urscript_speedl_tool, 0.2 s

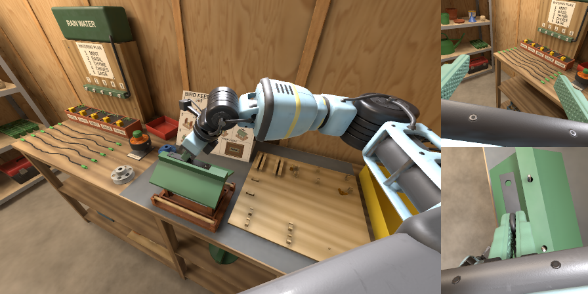R -101 335 388, -51 83 23, 40 -1 92, 6. L -609 157 15, -45 9 89, 88 16 44, 110. Base. Head -16 38. Camera 592, 0 62 79, 100 0 0

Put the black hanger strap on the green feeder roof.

speedl(in_tool([0.003, -0.002, 0.003, 0.00, 0.00, 0.00]), a=5) # right
rq_move(255) # right
speedl(in_tool([0.000, 0.000, 0.000, 0.00, 0.00, 0.00]), a=5) # left
rq_move(0) # left
set_base([0.000, 0.000, 0.00])
set_head([0.00, 0.00])
